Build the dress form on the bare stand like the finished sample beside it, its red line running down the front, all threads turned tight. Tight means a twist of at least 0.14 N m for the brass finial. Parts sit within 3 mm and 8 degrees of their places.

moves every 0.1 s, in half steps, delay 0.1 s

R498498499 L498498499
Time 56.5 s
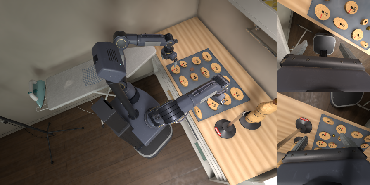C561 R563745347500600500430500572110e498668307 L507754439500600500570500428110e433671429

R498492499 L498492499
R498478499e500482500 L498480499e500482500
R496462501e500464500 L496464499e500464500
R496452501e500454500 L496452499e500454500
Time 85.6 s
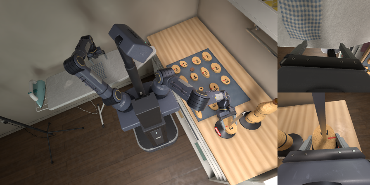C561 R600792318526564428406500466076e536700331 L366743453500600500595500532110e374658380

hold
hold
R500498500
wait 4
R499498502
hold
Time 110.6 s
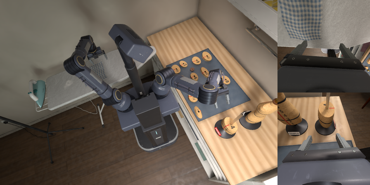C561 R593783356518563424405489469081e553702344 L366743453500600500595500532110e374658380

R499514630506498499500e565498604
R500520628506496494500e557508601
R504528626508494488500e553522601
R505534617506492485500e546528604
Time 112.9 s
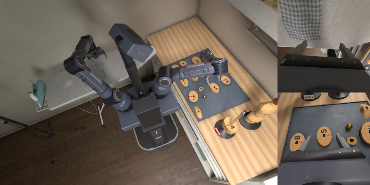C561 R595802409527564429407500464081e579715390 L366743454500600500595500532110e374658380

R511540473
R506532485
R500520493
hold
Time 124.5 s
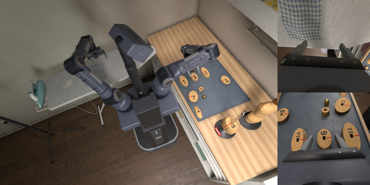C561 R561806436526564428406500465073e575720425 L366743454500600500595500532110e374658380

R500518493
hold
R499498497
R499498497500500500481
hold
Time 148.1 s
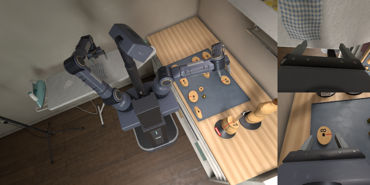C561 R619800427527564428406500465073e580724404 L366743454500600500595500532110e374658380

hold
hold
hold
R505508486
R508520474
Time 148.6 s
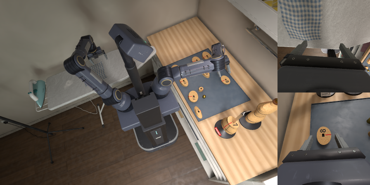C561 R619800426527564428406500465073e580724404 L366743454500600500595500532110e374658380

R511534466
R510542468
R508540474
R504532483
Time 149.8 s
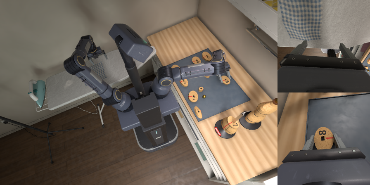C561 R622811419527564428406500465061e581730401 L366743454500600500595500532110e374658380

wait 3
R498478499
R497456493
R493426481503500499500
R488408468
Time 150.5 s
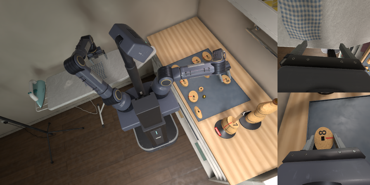C561 R622807418527564428406500465061e581726400 L366743454500600500595500532110e374658380

R485398451507498500500
R481396436512496501500
R473398422514496500500
R470406417514496500500e431396410
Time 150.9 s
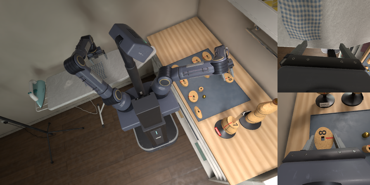C561 R619787409529568432407502463061e576706387 L366743454500600500595500532110e374658380

R468410411511498502500e421406420
R468410408506500506500e413412432
R465412409500504507500
R463412405494504508500
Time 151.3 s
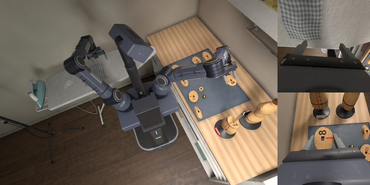C561 R612767391529573439408504461061e559685370 L366743453500600500595500532110e374658380

R463412405491506506500e411438471
R462408402488506504500e408446472
R462408407488504499500e410458473
R464406408489504498500e407466466
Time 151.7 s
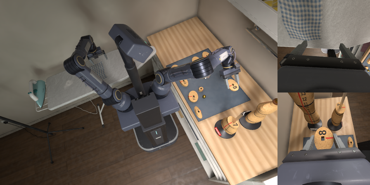C561 R605749372524571434407498464061e540672363 L366743453500600500595500532110e374658380

R462404407489504495500e404478459
R461406411491502492500e405490455
R463414419e411498457
R464424425496502495500e422504462
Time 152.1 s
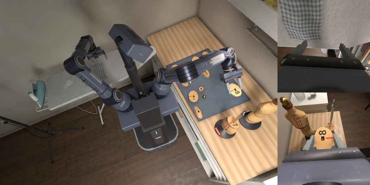C561 R597729354525566429406499465061e520667354 L366743453500600500595500532110e374658380

R472444442
R481466463
R491484482
hold
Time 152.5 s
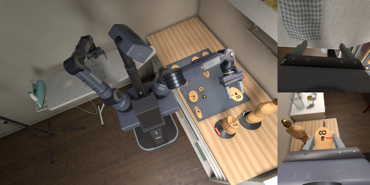C561 R591717342526564428406500466061e507668348 L366743453500600500595500532110e374658380

R501500498
hold
hold
hold
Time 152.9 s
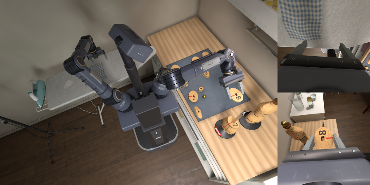C561 R591716341526564428406500466061e506668348 L366743453500600500595500532110e374658380

R500500500
R502502501
hold
R500500500
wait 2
R506500480
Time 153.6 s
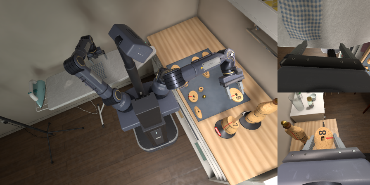C561 R591717341526564428406500466061e506668348 L366743453500600500595500532110e374658380

R513502456
R522504428500498500500e498520474
R529506411e501526467
R528512413e504526469
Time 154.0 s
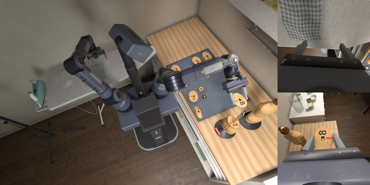C561 R594717330526564428406500465061e506670345 L366743453500600500595500532110e374658380

R522516432
R514520458
R506522480
R501526496
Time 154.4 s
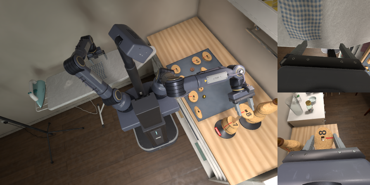C561 R598721317527564428406500465061e507674340 L366743453500600500595500532110e374658380

R500528500
R500528500
R500530500
R499532502e507512490
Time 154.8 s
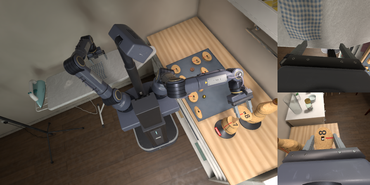C561 R598727317527564428406500465061e509675339 L366743453500600500595500532110e374658380

R499540502e509516487
R500564500e516520484
R500586500e523526480
R500602500e531534475
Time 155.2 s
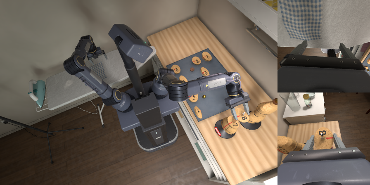C561 R598738317527564428406500465061e511678337 L366743453500600500595500532110e374658380

R500606500e536540476
R500602500e536544476
R500590500e532544478
R499564502
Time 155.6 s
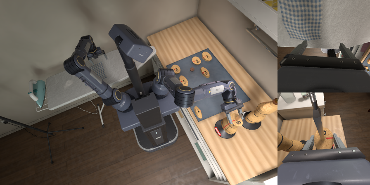C561 R599760317527564428406500465061e518686332 L366743453500600500595500532110e374658380

R500540500500500500513
R500518500
hold
hold
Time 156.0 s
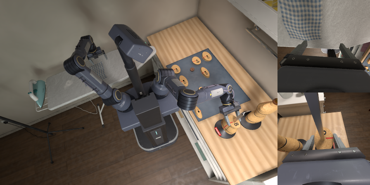C561 R599767317527564428406500465061e522691330 L366743453500600500595500532110e374658380

hold
R498498499
hold
hold
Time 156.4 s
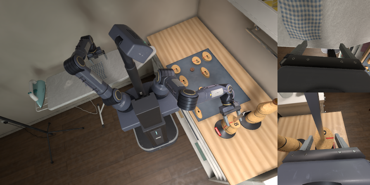C561 R599768317527564428406500465074e522691330 L366743453500600500595500532110e374658380

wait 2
R494498520
R485498543500500500509
R478498575e522490515
R475500597e537492520
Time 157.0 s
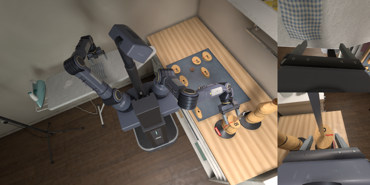C561 R597767321527564428406500465074e523690331 L366743453500600500595500532110e374658380

R475506619498500503500e561494534
R476512624498502506500e581500548
R479514628496502509500e596508558
R479516631494504513500e606502582
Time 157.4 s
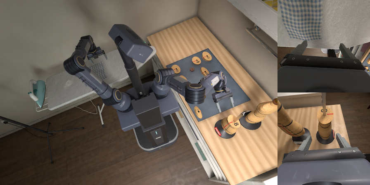C561 R592769344525564427406498465083e534689337 L366743453500600500595500532110e374658380

R478518632494504513500e604490614
R480516634494504513500e594486632
R480516629495504511500e577494632
R481516627496504509500e564504630
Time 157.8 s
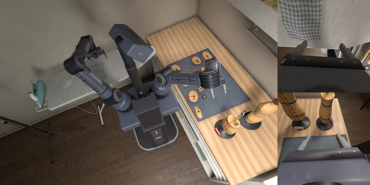C561 R588772372518562424406488468083e555688359 L366743453500600500595500532110e374658380

R480518634497504508500e553510632
R480518634500502507500e542516627
R479518631e535528613
R479518631e528536608
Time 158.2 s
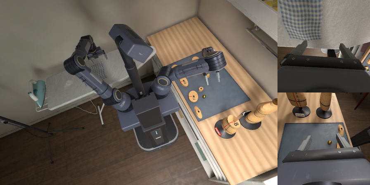C561 R584776399513561422406482471083e567690386 L366743454500600500595500532110e374658380

R480522629503500499500e521540608
R479522631505500496500
R478522632506498492500
R477524630507496490500
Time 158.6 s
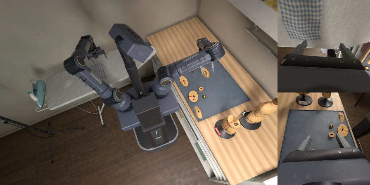C561 R580780427513562423406483471083e572699409 L366743454500600500595500532110e374658380

R477528627506496487500
R478532625507496486500
R478536625507494486500
R476542621506494487500
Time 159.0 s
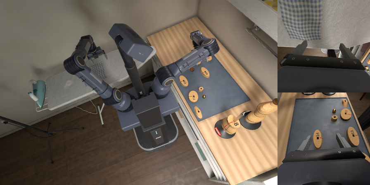C561 R575787455520564425405492468083e571712430 L366743454500600500595500532110e374658380

R479546606504496491500
R482546591503498495500
R486538568
R492528543
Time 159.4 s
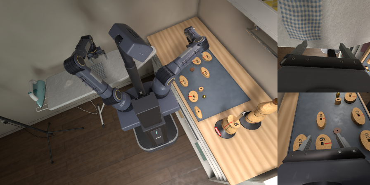C561 R571796478526564428406499466083e562727450 L366743454500600500595500532110e374658380

R497514519
R499504504
R501498498501500498500
hold
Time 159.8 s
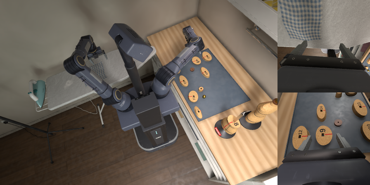C561 R569800485526564428406499466083e558732455 L366743454500600500595500532110e374657380

R501500496
R503508485
R508518474
R511532466
R512542465
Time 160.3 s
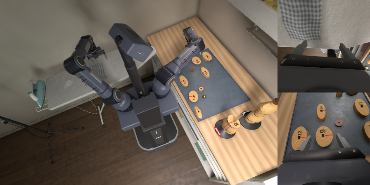C561 R570802482526564428406500466083e560732453 L366743454500600500595500532110e374658380

R508540474
R504532483
R500518493
hold
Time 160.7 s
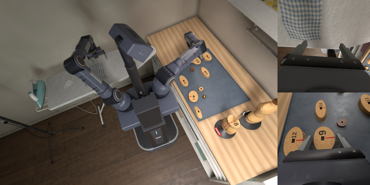C561 R572810477526564428406500466083e562736451 L366743454500600500595500532110e374658380

hold
R499496497500500500482
R499498497
hold
hold
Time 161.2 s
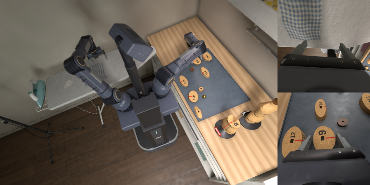C561 R572811477526564428406500466081e562736451 L366743454500600500595500532110e374658380

hold
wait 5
R497496498
hold
hold
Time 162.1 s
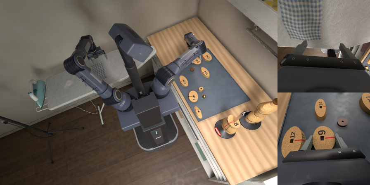C561 R572811477526564428406500466070e562736451 L366743454500600500595500532110e374658380

R499496497
hold
R499494497
R499478494
R501456488
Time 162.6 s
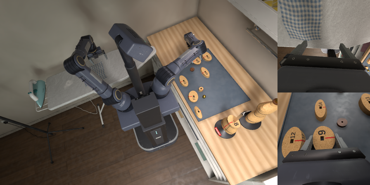C561 R572810477526564428406500466070e562736450 L366743454500600500595500532110e374658380

R506432470503500502500
R510416446507500504500
R514410425513502509500e537398409
R515414411522504515500
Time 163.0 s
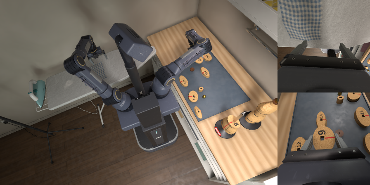C561 R574796469525567430406499465070e567724442 L366743454500600500595500532110e374657380

R514422401531506521500
R514430401535506526500
R513436402533506527500
R513440402526502525500
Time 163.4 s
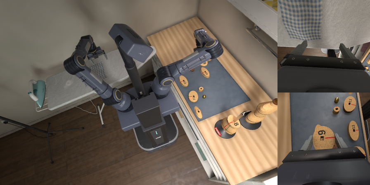C561 R577780449511584447406492468070e572701414 L366743454500600500595500532110e374658380

R512442400518498524500
R514438394511496522500
R516434388504494519500
R518432381496492517500e441456419
